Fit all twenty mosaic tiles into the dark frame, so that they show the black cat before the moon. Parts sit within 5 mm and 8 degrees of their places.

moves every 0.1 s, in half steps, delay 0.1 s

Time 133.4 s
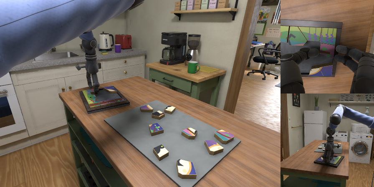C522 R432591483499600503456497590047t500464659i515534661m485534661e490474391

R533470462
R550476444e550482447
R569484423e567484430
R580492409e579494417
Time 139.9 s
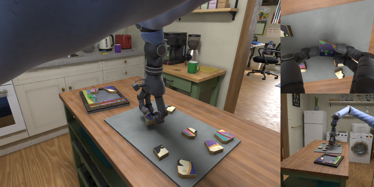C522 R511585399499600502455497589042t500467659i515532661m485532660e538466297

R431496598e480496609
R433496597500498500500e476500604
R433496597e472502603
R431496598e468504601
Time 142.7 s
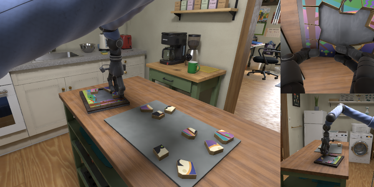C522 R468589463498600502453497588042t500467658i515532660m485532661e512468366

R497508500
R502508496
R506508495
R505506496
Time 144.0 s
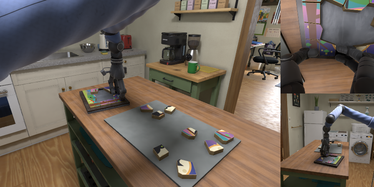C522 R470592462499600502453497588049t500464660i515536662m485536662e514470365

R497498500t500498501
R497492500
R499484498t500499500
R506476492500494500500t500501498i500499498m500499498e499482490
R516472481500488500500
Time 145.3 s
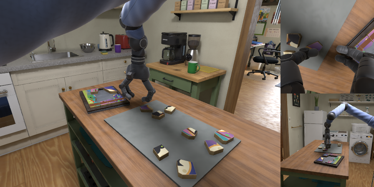C522 R501585430497600502407497536048t500464659i515535660m485535660e527458329

R588498409499440498500e521488411
R587498411499442498500e517488415
R590498411499442498500e527514411
R590498411499440498500e530528409
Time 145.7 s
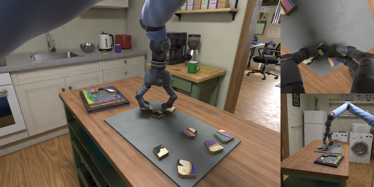C522 R519585413497600501400497497048t500464659i515535660m485535660e530455314

R591502409499440498500e526530410
R586502413499444498500e524534417
R573504425497450497500e518530432
R557508441497460497500e508516454
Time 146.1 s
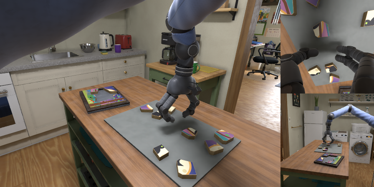C522 R539586393497600500411497455048t500464659i515535660m485535660e536461292

R537510460497474497500e504508473
R522508476499484498500e504508486
R509508489499492498500e503506497
R500508497
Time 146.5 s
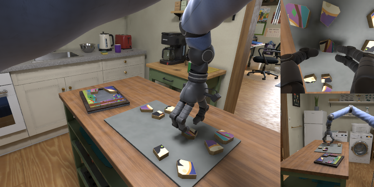C522 R547588385497600499420497439048t500464659i515535660m485535660e537463284

R497504503
hold
R497498500
hold
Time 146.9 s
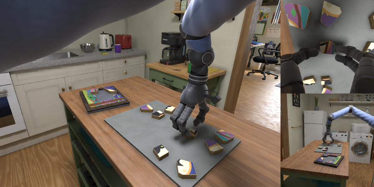C522 R547590385498600498421497439048t500464659i515535660m485535660e537464285

hold
hold
R497504500
R496512501
R497514500500498500500
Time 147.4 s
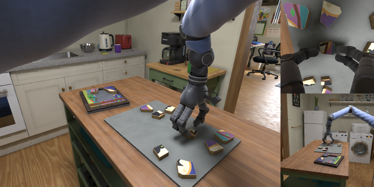C522 R547591385498600498421497439048t500464659i515535660m485535660e537464285

R497510500e512528495
R497506500e515534493
R497504500e513530494
hold
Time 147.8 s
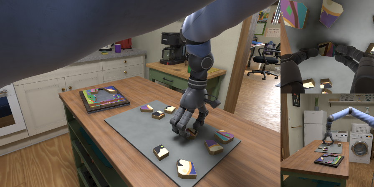C522 R547593385498600498421497439048t500464659i515535660m485535660e539469284

hold
hold
Rt500508500i500495500m500495500
Rt500510500
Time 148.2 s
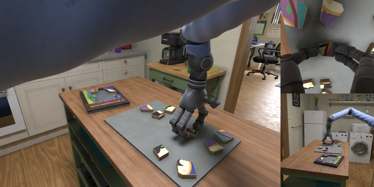C522 R547594385498600498421497439045t500466659i515534660m485534660e540470284

Rt500508500i500495500m500495500
Rt500500499i500499500m500499500
Rt500501499i500497499m500497499
Rt500504497i500496498m500496498
Rt500505498i500496498m500496498
hold
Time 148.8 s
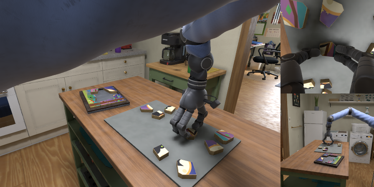C522 R547594385498600498421497439040t500469659i515532660m485532660e540470284

hold
R497496500
R497492500
R497488500
R497488500
hold
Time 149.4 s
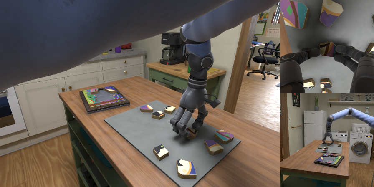C522 R547593385498600498421497439040t500469659i515532660m485531660e540470284

hold
hold
R487478509
R474460519500502500500t500504498i500497499m500497499
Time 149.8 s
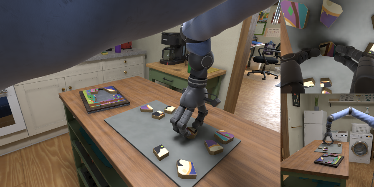C522 R546591386498600498421497439040t500469659i515532660m485531660e539469284

R456458535t500503498
R438470547500502500500i500498499m500498499e492484543
R418482564500504500500t500503499e491484563
R403490577500506500500e491490582
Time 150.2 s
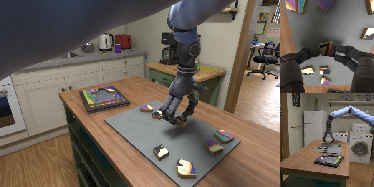C522 R536585394498600499420498440040t500469659i515532660m485532660e538465289

R395494584500506500500t500502499e490496590
R392498584500504500500e487500593
R393498584501504502500e482500596
R395496584501506502500e479502596
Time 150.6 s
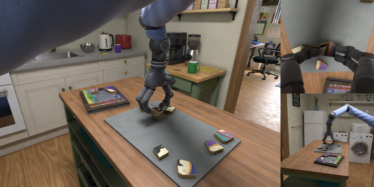C522 R511584414498600498417498444040t500469659i515532660m485531660e533462314

R394496585501506502500e475504600
R393498584501504502500m500499500e469506600
R393498584501504502500e465506601
R393498584501506502500e459508600
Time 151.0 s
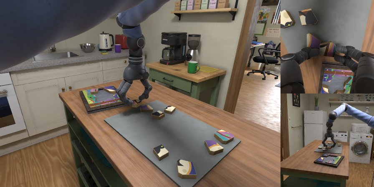C522 R491584431498600498415497447040t500469659i515532660m485532660e528462331

R397496582
R395496584501504502500
R395498584500506500500e445510599
R393500584502506499500e437510598
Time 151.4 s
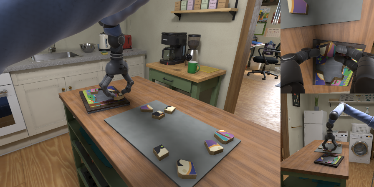C522 R466584451498600498413497451040t500469659i515532660m485532660e514463360

R395498584503504500500e434512593
R398500581501504502500e433516588
R412502570501504502500
R430504554502504499500
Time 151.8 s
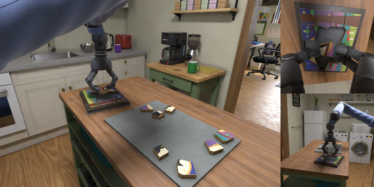C522 R447584467498600498412497453040t500469659i515532660m485532660e502464375

R452504536
R470506520
R487506509
R494506502501500502500
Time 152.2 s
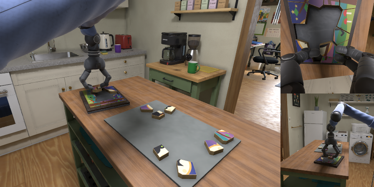C522 R438586474498600498411498455040t500469659i515532660m485532660e494467385

R500504500
R499502498
hold
hold
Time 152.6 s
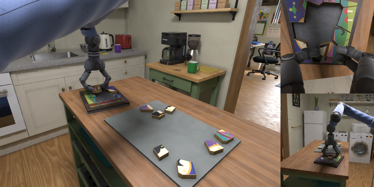C522 R437587474497600499411497455040t500469659i515532660m485532660e494468386

hold
hold
hold
R499500498
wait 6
R497498497
R495500494
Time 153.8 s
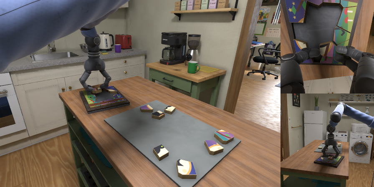C522 R438587474497600499411497455040t500469659i515532660m485532660e494468385

R495504497
R497506500
R497508500
R497510500
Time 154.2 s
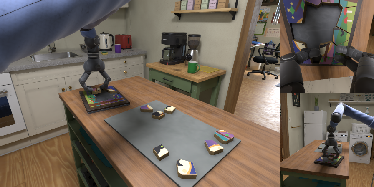C522 R437588474498600499411497455040t500469659i515532660m485532660e494469385

R497510500
R497508500
R492506499
R487506498
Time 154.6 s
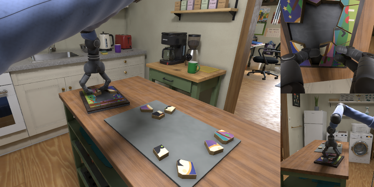C522 R437591474497600499411497455040t500469659i515532660m485532660e495471386

R490506498
R494506500t500501500i500499500
R497502500
Rt500499500i500501500m500501500
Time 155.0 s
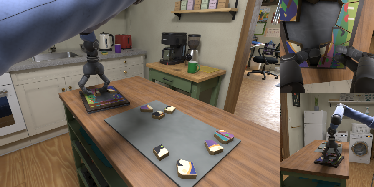C522 R436593473498600499411497455040t500468659i515532660m485531660e494472387

Rt500498500i500503501m500503501
Rt500497500i500504502m500504501
hold
hold
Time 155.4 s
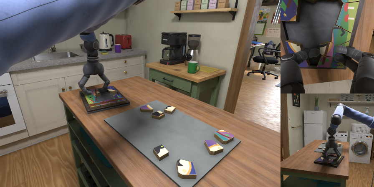C522 R436593473497600499411497455044t500466659i515533660m485533660e494472387

Ri500504503m500503501
R497500500
R497498500i500504503
R497494500i500505503
R499486498t500499500i500506504m500501501e496490498
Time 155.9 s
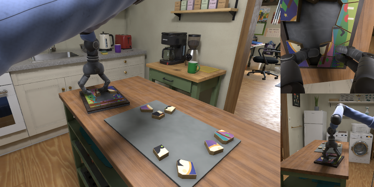C522 R436592473497600499411497455047t500465659i515535662m485536661e494472387

R503476495502492499500i500505504m500500501
R509468492502484499500t500498502i500499499
R520470486500470500500i500497497
R532478478500456500500
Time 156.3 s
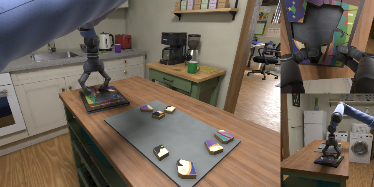C522 R437587472498600499415498447050t500464660i515538664m485536662e494468385

R545486472500440500500t500499500
R555492466499428498500e513464463
R558496464499424498500e512460461
R558496464499422498500e513464460
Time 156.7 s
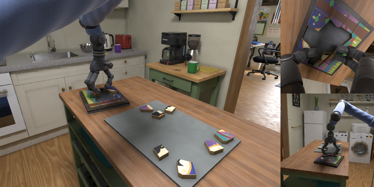C522 R450585465499600498456498410051t500463661i515536662m485536662e498458375

R555496463500422500500e514468461
R557498465500420500500e513470460
R555498466500422500500e509470464
R557498465499422498500
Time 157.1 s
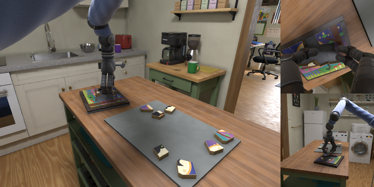C522 R461585458500600498506498400051t500463661i515536662m485536662e500452368

R555496463500422497500
R555498463502422499500
R558498464500424500500
R558498464499424498500e501470467
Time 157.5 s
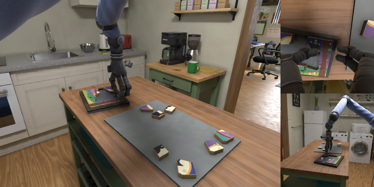C522 R474585450501600498561498421051t500463661i515536662m485536662e502445359

R555498466499422498500e497470469
R555496466499420498500e500474466
R557498462500422500500e504478465
R558498464502422499500e503476466
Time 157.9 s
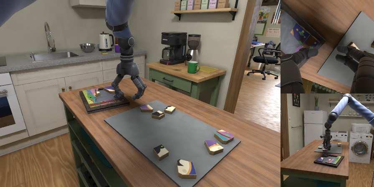C522 R487585442502600499595498468051t500463661i515536662m485536662e502438351

R558502464502422499500e501480470
R555502466499424498500e505488472
R548504470499434498500e527510470
R537508476499448498500e533520474
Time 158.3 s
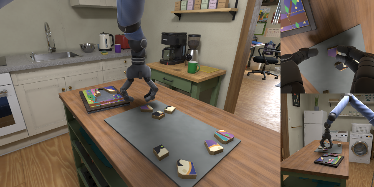C522 R500586434502600501597498525051t500463661i515536662m485536662e502433343

R524512482500464500500e521514487
R511510491500480500500e507508499
R503508497500490497500
R499508498
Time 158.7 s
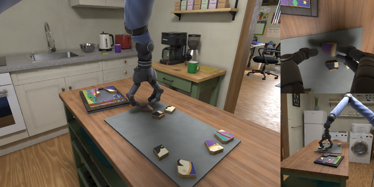C522 R506589431502600501588498548051t500463661i515536662m485536662e507435339

R497504500500500500500
R497502500
hold
hold
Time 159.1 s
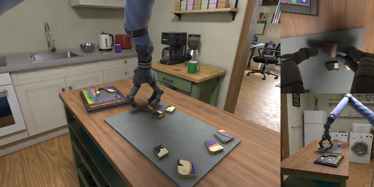C522 R506590431502600501588498548051t500463661i515536662m485536662e507436339

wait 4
R497496503
hold
hold
R497498500
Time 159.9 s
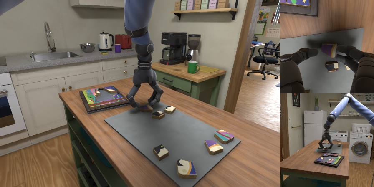C522 R506590431502600501588498548051t500463661i515536662m485536662e507436340

hold
R502500499
R506502498
R506506498
R503510500
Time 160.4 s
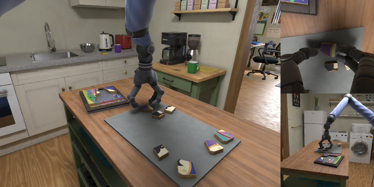C522 R507590431502600501588498548051t500463661i515536662m485536662e507437340

R500510500
R498510501
R497506500
R497502500
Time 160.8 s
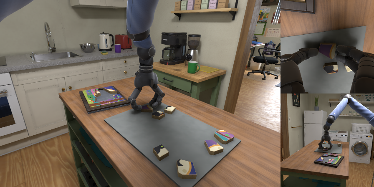C522 R507593431502600501588498548051t500463661i515536662m485536662e508438340

R497500500
Rt500504498i500495498m500495498
Rt500505498
Ri500495498
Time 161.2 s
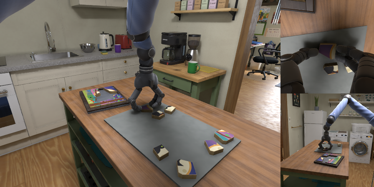C522 R507594431502600501588498548046t500465660i515534661m485534661e509439341

Ri500495499m500494499
Rt500498501i500499500m500499500
Rt500501500i500498499m500498499
Rt500503500i500497499m500498499
R497496500t500503499
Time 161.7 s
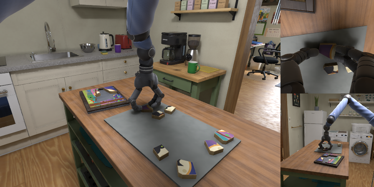C522 R507594431502600501588498548043t500465660i515531660m485531660e509439341

Rt500504498i500496499m500496499
R497492500
R497488500
hold
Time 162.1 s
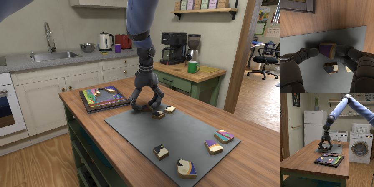C522 R507593431502600501588498548043t500465660i515531660m485531660e509438340

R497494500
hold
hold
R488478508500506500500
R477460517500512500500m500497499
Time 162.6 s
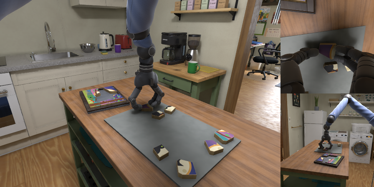C522 R507592431502600501588498548043t500465659i515531660m485531660e508438340

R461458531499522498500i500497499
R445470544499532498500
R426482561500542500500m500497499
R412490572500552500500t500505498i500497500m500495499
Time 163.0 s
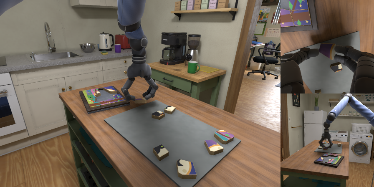C522 R498584439503600501596497529041t500466659i515529660m485532660e504436344

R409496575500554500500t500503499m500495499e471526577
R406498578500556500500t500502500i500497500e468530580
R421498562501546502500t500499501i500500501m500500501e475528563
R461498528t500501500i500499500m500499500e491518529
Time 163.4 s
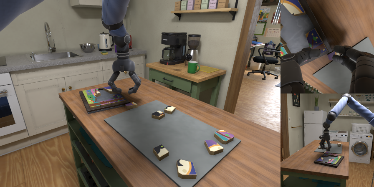C522 R478584455503600499599497489033t500470658i515526659m485526659e498440359

Rt500500501i500501501m500501501
Rt500502500i500501500
R500496497500500500500t500495500i500507500m500507500
R503490492500496500500t500491505i500515510m500515510
